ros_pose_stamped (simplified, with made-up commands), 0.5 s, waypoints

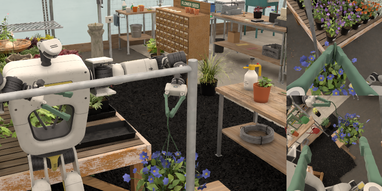R 343 26 1408, 14 88 -45, 84 -34 -41, 124. L 458 466 1326, 59 -56 -58, -69 -73 0, 0. Camera 1945 -322 2035, -86 38 -34, 41 91 -2
right_pose: {position: {x: 0.3426, y: 0.0262, z: 1.4078}, orientation: {x: -0.759, y: -0.384, z: -0.306, w: 0.428}}
right_gripper: {position: 0.1240}
left_pose: {position: {x: 0.4581, y: 0.4661, z: 1.3262}, orientation: {x: 0.826, y: -0.328, z: 0.426, w: 0.171}}
left_gripper: {position: 0.0000}

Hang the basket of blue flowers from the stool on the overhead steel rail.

right_pose: {position: {x: 0.3762, y: 0.0328, z: 1.4022}, orientation: {x: -0.733, y: -0.432, z: -0.314, w: 0.421}}
right_gripper: {position: 0.0851}
left_pose: {position: {x: 0.4847, y: 0.3429, z: 1.3492}, orientation: {x: 0.777, y: -0.424, z: 0.408, w: 0.222}}
